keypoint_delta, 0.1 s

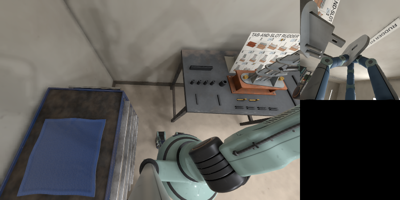R 800 354 407, 45 -13 88, -11 -99 -9, 1, tips 0 -11 145, 5 6 144, -6 5 144. Base. Camera 1501, 0 93 37, 100 0 0

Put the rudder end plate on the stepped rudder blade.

R509509495504520501499479498t500523485i476482477m525484478
